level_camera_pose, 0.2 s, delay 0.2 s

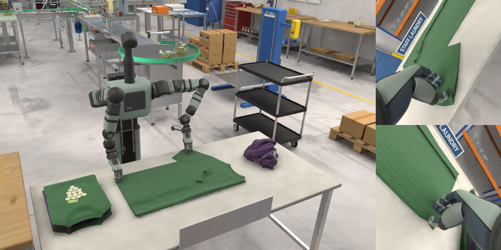R -370 1112 1613, -1 100 -1, 49 0 -87, 21, tips 13 23 104, 18 55 105, 3 56 105, -10 56 102. L 16 1112 1945, 0 100 0, -27 0 96, 21, tips 12 -22 105, 17 -56 105, 3 -56 105, -10 -57 102. Base. Camera 1925, 1 43 90, 100 -2 0
R408778653499600499549500413021t500500500i500500500m500500500r500500500 L504778736500600500473500596021t500500500i500500500m500500500r500500500 B500500500

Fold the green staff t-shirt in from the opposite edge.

R408779653499600500549500413008t500506500i500492500m500493500r500492500 L504778735500600501473499596009t500493500i500506500m500506500r500507500
